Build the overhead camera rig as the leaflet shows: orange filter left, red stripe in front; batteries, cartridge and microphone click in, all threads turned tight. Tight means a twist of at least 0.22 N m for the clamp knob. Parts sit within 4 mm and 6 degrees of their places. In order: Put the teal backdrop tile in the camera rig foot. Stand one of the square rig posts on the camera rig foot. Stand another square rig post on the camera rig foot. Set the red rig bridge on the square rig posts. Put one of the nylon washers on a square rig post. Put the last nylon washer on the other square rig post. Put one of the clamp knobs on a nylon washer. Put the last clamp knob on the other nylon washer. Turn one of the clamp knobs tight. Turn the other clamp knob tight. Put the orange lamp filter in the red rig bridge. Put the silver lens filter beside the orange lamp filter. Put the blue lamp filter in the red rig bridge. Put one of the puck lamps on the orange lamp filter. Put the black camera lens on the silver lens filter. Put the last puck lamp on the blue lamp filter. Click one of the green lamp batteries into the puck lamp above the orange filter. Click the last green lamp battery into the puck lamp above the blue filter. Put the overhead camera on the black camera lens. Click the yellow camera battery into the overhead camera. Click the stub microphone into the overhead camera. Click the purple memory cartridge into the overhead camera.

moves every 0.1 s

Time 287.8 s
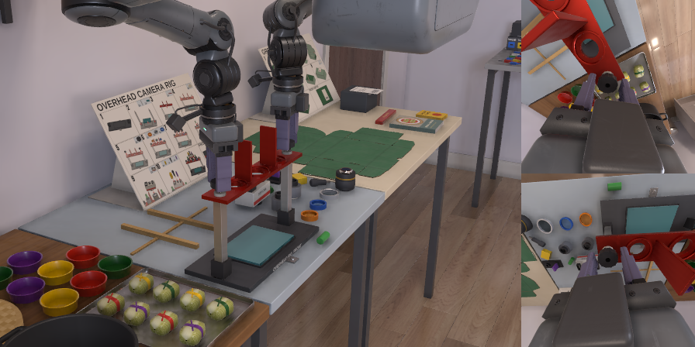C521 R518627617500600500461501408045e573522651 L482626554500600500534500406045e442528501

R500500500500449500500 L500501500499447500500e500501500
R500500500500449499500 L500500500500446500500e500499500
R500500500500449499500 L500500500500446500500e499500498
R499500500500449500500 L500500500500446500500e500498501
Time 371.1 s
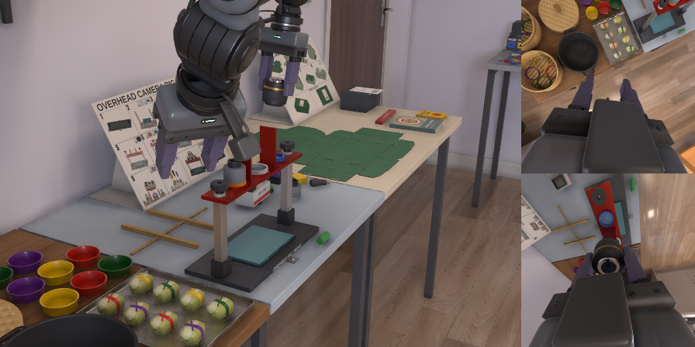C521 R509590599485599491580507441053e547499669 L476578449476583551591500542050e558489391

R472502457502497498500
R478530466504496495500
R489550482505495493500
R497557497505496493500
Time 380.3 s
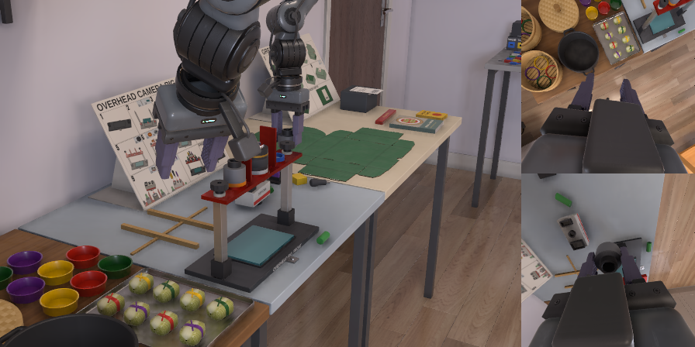C521 R519630640500600496587497450044e563510674 L476577449476583551591500542050e558488391

R494452466499500499500
R494454463
R493461458500499500500
R492473454502499500500e468494487
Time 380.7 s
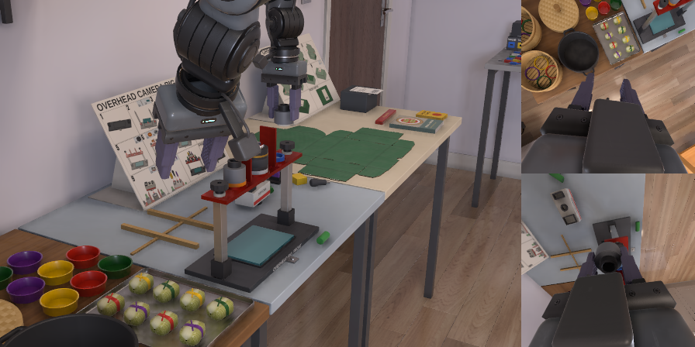C521 R516611623500600495587497451044e560504674 L476577449476583551591500542050e558488391

R490496453503501500500e457506476
R487517456503501500500
R490524466502501500500
R493521478
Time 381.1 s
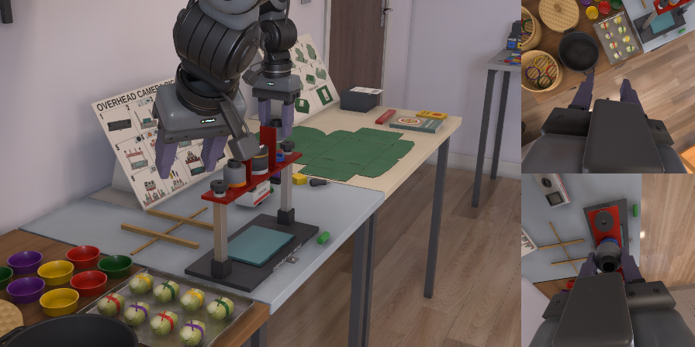C521 R511616607501600499586499450044e542509663 L476577449476583551591500542050e558488391

R496512490
R499504497
hold
hold
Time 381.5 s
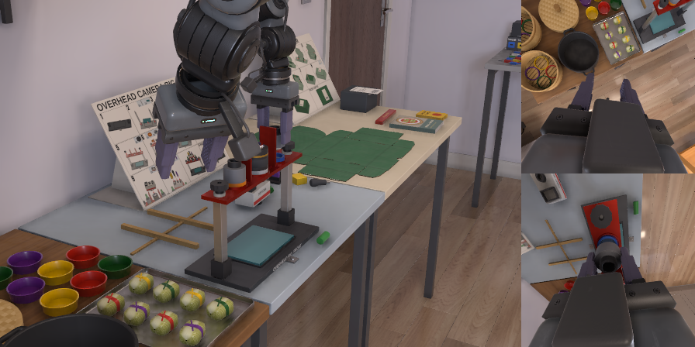C521 R510619604500600500586499449044e540512660 L476577449476583551591500542050e558488391

R500506501501500501500
R500513501
R501512501
R500508501
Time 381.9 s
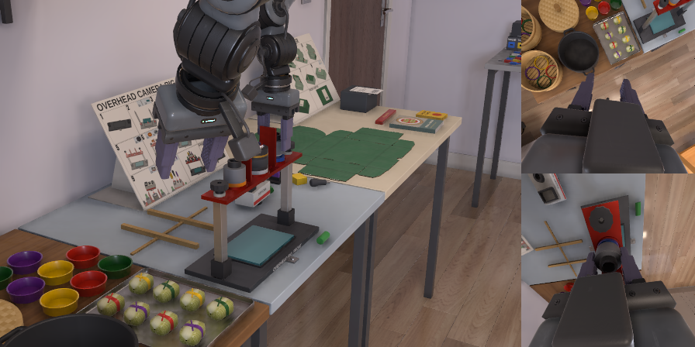C521 R511624605500600501586501449044e540514660 L476577449476583551591500542050e558488391

R500506500
R500506500
hold
R500501500
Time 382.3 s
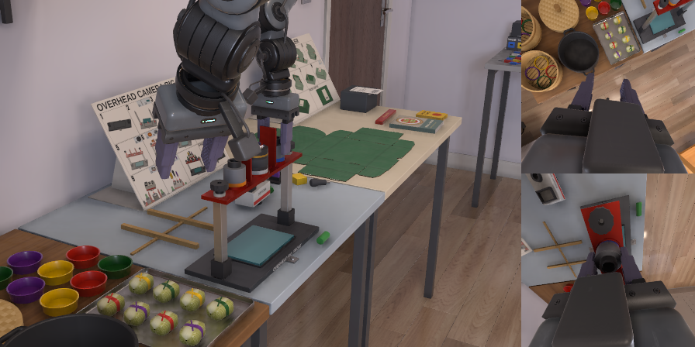C521 R510626605500600500586501449044e540515659 L476577449476583551591500542050e558488391

hold
hold
R501501500500500500518
hold
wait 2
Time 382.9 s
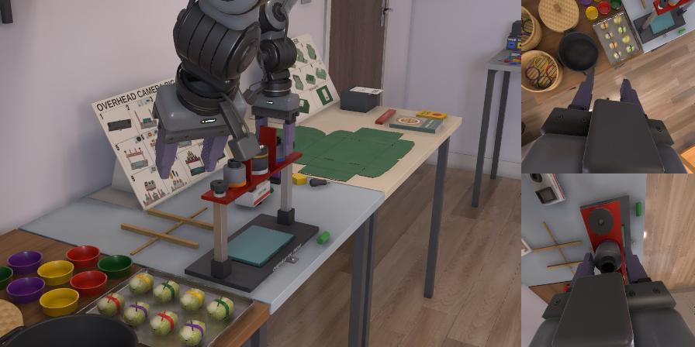C521 R511626605500600500586500449055e540515659 L476577449476583551591500542050e558488391

hold
hold
R499494500
R499485500
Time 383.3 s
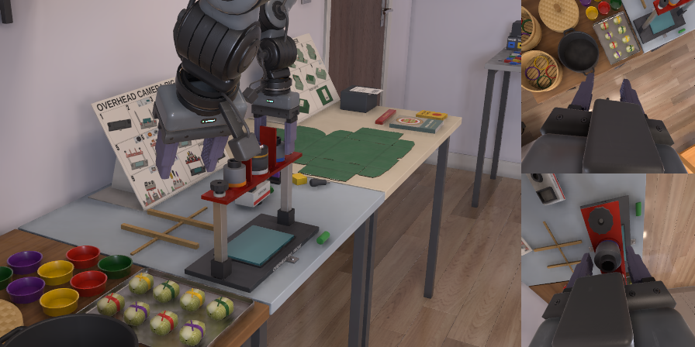C521 R511625605500600500586501449062e540515659 L476577449476583551591500542050e558488391

R500478500
R500477500
R502476500498500500467
R506475499495500502500
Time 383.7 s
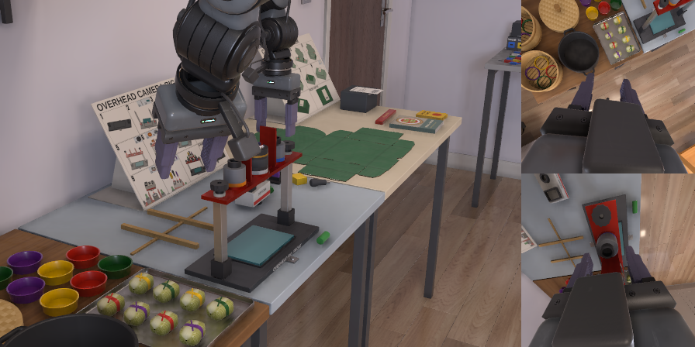C521 R511615604499600499586500449062e542510662 L476577449476583551591500542050e558488391

R518476498492500505500
R535479496488500507500
R547492495485499508500
R550511494483499508500
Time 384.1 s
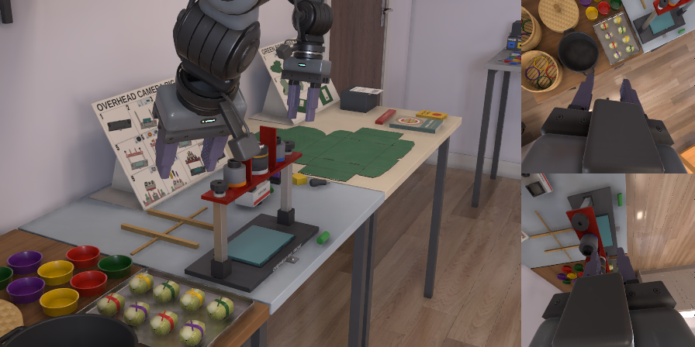C521 R527607602488597479587500450029e563506675 L476577449476583551591500542050e558488391

R541529493482500509500
R525544495483500509500e536510505
R513554498485500509500e511519497
R505558498486500509500
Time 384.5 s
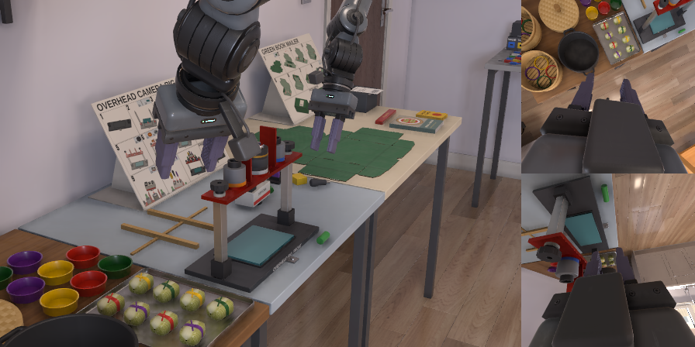C521 R537627600476587457587500450029e580511678 L476577449476583551591500542050e558488391

R504560498486499508500
R503560498487499508500
R503559498487500507500
R503557497487500507500
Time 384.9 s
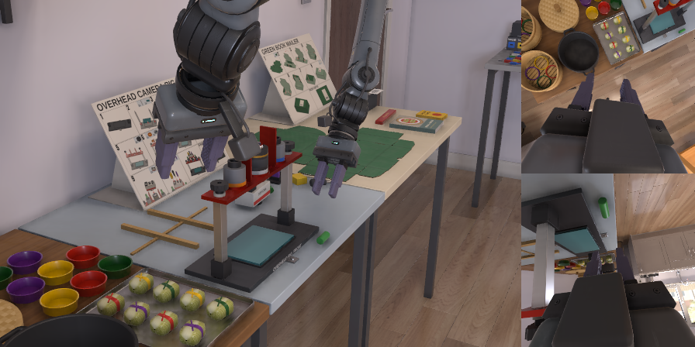C521 R538650599468575443587500451029e576529670 L476577449476583551591500542050e558488391

R502549497489499506500
R502537498492500505500
R501524499495500503500
hold
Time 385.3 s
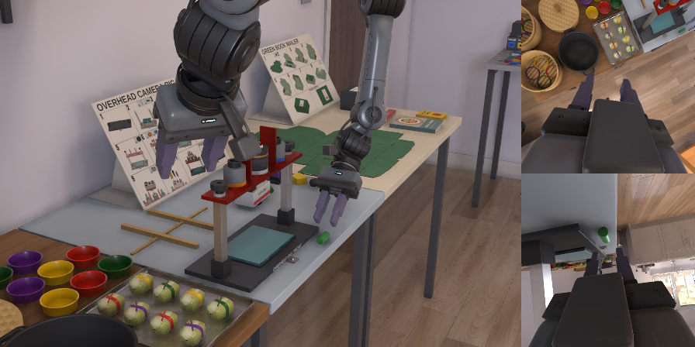C521 R539667598463564433587500452029e576546657 L477577449476583551591500542050e558488391

hold
R499500501
hold
R500505500
